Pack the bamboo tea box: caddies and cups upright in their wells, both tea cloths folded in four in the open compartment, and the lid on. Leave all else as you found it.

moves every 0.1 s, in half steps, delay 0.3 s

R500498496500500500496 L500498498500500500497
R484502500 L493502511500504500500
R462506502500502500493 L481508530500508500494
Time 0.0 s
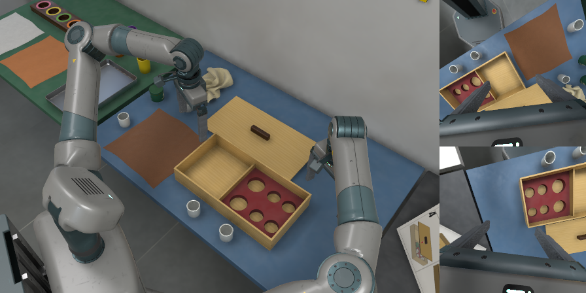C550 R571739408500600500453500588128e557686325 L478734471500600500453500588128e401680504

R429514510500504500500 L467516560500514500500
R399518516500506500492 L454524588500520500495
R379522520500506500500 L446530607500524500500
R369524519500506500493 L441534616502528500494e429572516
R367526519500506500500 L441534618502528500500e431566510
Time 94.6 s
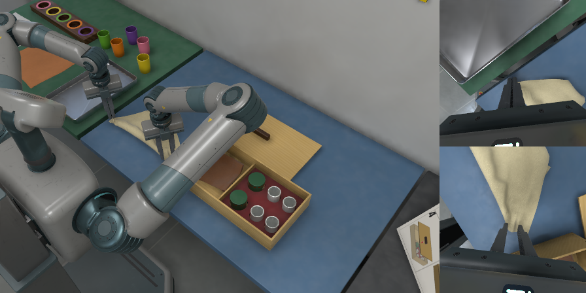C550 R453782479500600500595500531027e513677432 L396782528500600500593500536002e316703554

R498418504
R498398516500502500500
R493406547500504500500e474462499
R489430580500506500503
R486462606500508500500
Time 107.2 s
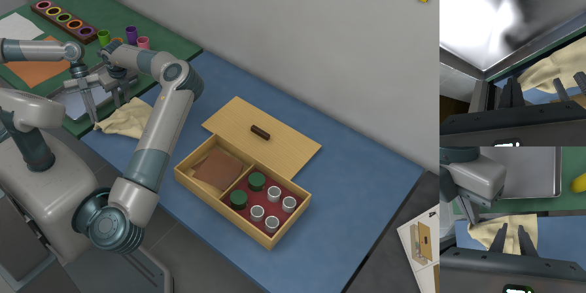C550 R408772538488598513575500567036e474690469 L383781518522580444593500536002e284720542

R514500517500476498500
R507498507
hold
hold
hold
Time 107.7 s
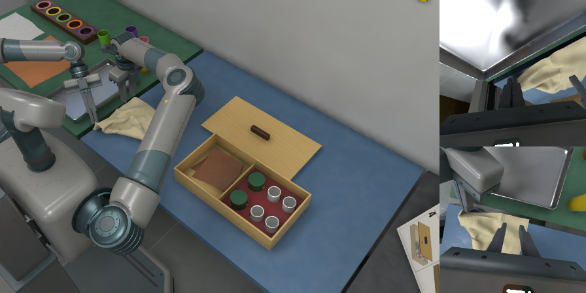C550 R412772544486599509555500583035e474696471 L383781518522580444593500536002e284720542

R498508514502506500500
R497522530500512500500
R495544543500518500500
R495558543500518500500
R497562529502514500500
R500554514
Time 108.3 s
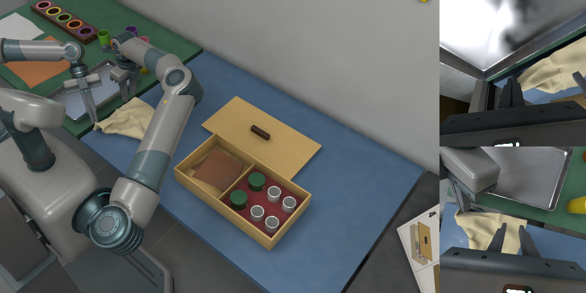C550 R411774547486599510558500582035e471698473 L383780518522580444593500536002e284720542

R500534502
R500516498502500500465
R500502498
hold
hold
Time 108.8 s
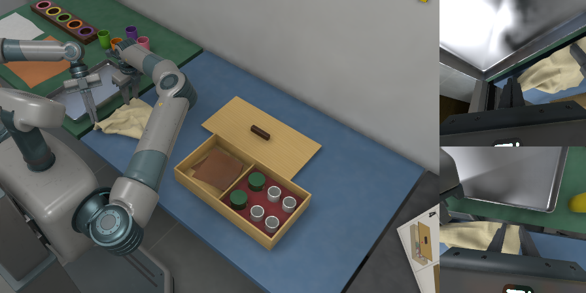C550 R411784552487598511564500577033e468704475 L383780518522580444593500536002e285720542

hold
hold
R512484483500510500500 L496482498502506502500
R524466467500520500500 L494464499506514501500
R540442443500532500500 L494440501510522503500
R548422428502540500500e563412449 L496426500513530505500e537460520
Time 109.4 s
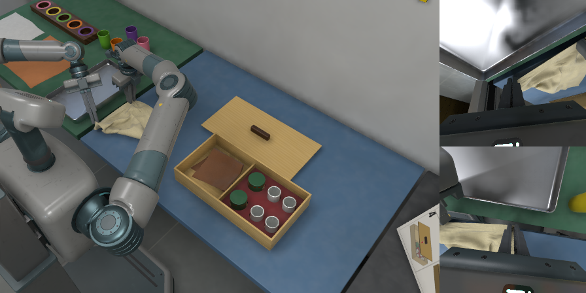C550 R411784552487599511564500577007e468704475 L383780518522580444593500536002e285720542

R551412416502546500500e561398439 L498418502513532505500e545452523
R548408412500550500500e555396433 L503416506513534505500e551448524
R542408411498550502500e546400430 L507416505512534503500e553448522
R536408411498550502500e536406429 L511416507514534502500
R532410412500550500500 L515418504514534500500
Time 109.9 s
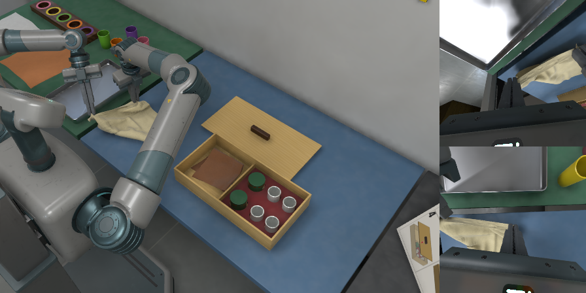C550 R421769537491598516585499553002e480687465 L382765519508585448599500515002e291712545

R528410412500550500500 L519420504514534500500
R524412415500550500500 L522420501514534500500
R523414417498550500500 L526422499514534500500
R521418419498550500500 L530424497514534498500e565438509
R519418421498550500500 L530426495514534496500
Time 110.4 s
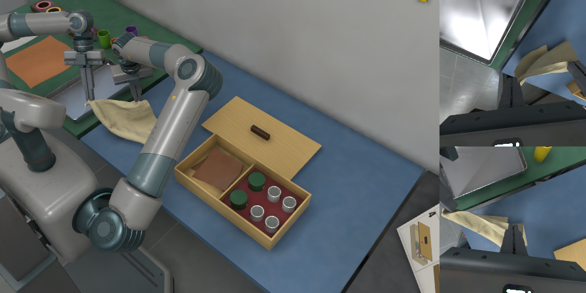C550 R426753522496598519597499524002e486667449 L385750521498590456600500494002e303701549

R517420424500550500500 L532426494514534496500
R514422426500550500500 L531428492516534496500
R514424430500550500500 L533430490514534496500
R514426432500550500500 L535430488513534494500
R515426434500550500500 L535430486513532494500e555448492
